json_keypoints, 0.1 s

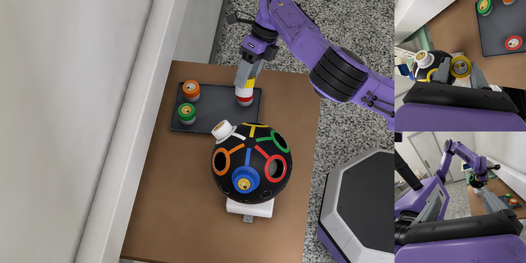R 358 -225 446, -13 98 -13, 99 11 -12, 94. L 485 181 246, 25 51 -82, -30 -76 -57, 47. Base. Camera 229 1130 1585, 21 -49 -85, -96 -26 -9
{"right": {"points": [373.7, -343.4, 461.4, 302.2, -231.8, 452.5, 414.7, -219.1, 438.5]}, "left": {"points": [455.2, 119.7, 345.1, 474.7, 155.9, 227.5, 494.9, 206.8, 265.4]}, "base": [0.0, 0.0, 0.000]}

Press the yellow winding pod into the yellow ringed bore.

{"right": {"points": [373.5, -343.2, 461.7, 302.2, -231.5, 452.7, 414.6, -218.9, 438.7]}, "left": {"points": [418.0, 147.1, 360.0, 436.6, 210.3, 255.8, 454.0, 246.2, 296.0]}, "base": [0.1, 0.0, 0.000]}
